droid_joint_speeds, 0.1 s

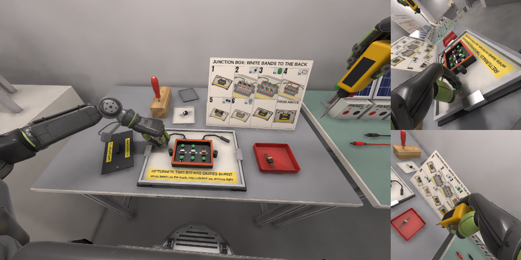R joints 119 69 -78 90 99 -93 5, 454 -378 331, 0 0 -100, 94 34 0, 36, tips 16 21 124, 21 72 126, 3 72 125, -13 67 121, -28 67 109. L joints 67 61 -76 104 116 -57 -59, 422 166 16, 1 -17 -99, -2 99 -17, 4, tips 16 -38 124, 23 -56 125, 6 -57 126, -10 -43 56, -22 -42 51. Torso joints 393. Base. Head 4 48. Camera 100 4 480, 66 4 -75, 7 -100 0

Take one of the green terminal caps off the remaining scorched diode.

[0.00, 0.00, 0.00, 0.00, 0.00, 0.00, 0.00, 0.78, 0.000, 0.000, 0.000, 0.000, 0.000, 0.000, 0.000, 0.000, 0.000, 0.000, 0.000, 0.000, 0.000, 0.000, 0.000, 0.00, 0.00, 0.00, 0.00, 0.00, 0.00, 0.00, 0.92, 0.000, 0.017, 0.000, 0.001, -0.018, -0.002, 0.000, -0.023, -0.002, 0.000, 0.000, 0.000, 0.000, 0.000, 0.000, 0.000, 0.000, 0.000, 0.00, 0.00, 0.00]
